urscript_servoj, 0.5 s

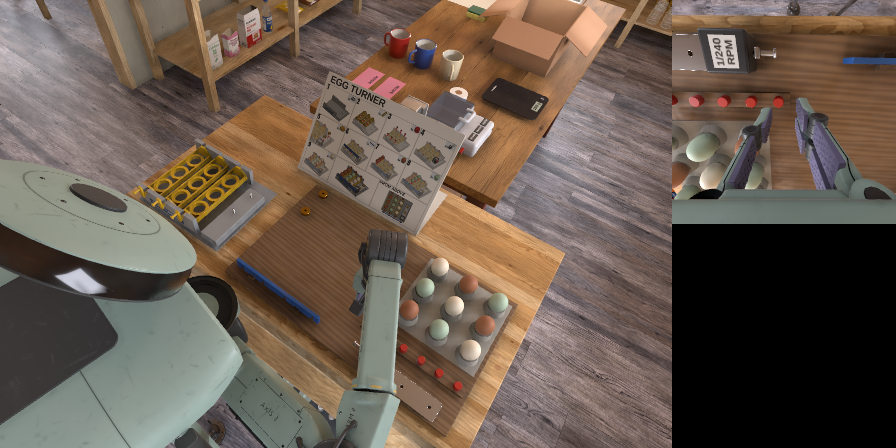R joints 94 102 -68 129 -66 99 -151, 526 -149 91, -1 1 -100, -18 98 1, 30. Torso joints 619. Base. Camera 144 -388 985, 44 41 -80, 73 -68 4
servoj([1.6383, 1.7810, -1.1808, 2.2526, -1.1476, 1.7288, -2.6339])
rq_move(191)
set_torso([0.619])
set_base([0.000, 0.000, 0.0000])

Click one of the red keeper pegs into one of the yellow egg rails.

servoj([1.6528, 1.7420, -1.2583, 2.2792, -1.2336, 1.6925, -2.6480])
